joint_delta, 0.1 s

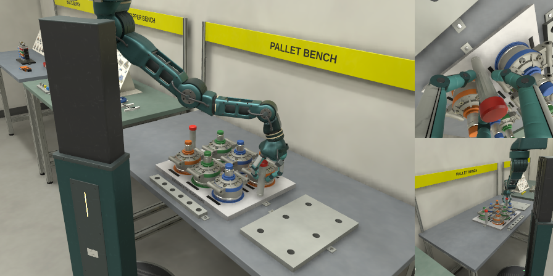R joints 84 47 43 -5 -66 -168, 132 -536 91, 2 28 -96, 9 96 28, 32, tips 0 -25 153, 21 12 152, -21 12 152. Torso joints 811. Base. Camera -1043 -757 764, 85 32 -41, 36 -93 2

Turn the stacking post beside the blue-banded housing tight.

R502497510498495512491t500505500i496498500m504498500 B500500500
